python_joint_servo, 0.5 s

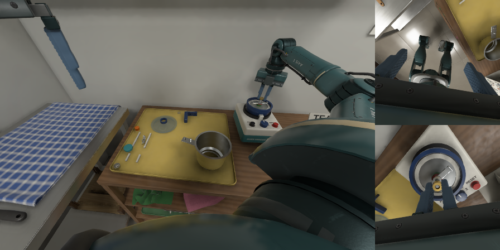R joints 57 84 -45 63 -99 99 -135, 364 -669 974, 0 0 -100, -93 -37 0, 17. L joints 141 19 -100 91 138 -97 71, 351 33 1225, 0 0 -100, 0 -100 0, 110. Torso joints 375. Base. Head -35 42. Camera 98 -48 1310, 61 -43 -67, -57 -82 0
right.servo_j([1.003, 1.459, -0.788, 1.093, -1.721, 1.735, -2.351])
right.gripper.move(0.017)
left.servo_j([2.463, 0.323, -1.749, 1.584, 2.413, -1.693, 1.238])
left.gripper.move(0.110)
torso.move(0.375)
base.move(0.000, 0.000, 0.000)
head.move(-0.609, 0.733)

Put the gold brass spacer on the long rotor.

right.servo_j([0.969, 1.466, -0.803, 1.099, -1.697, 1.692, -2.347])
right.gripper.move(0.009)
